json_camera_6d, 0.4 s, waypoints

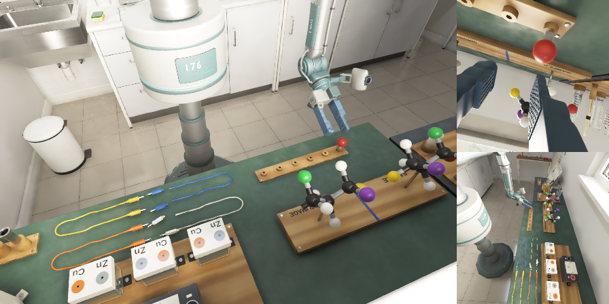R 376 -78 847, 34 92 -22, 93 -28 24, 44. Base. Camera 683, -4 -68 -73
{"arm": {"position": [0.376, -0.078, 0.847], "rotation": [-0.155, 0.286, 0.946, 0.929, -0.283, 0.238], "gripper": 0.044}, "base": [0.000, 0.000, 0.000]}

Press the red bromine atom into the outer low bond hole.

{"arm": {"position": [0.391, -0.067, 0.888], "rotation": [-0.138, 0.245, 0.960, 0.939, -0.275, 0.205], "gripper": 0.044}, "base": [0.000, 0.000, 0.000]}
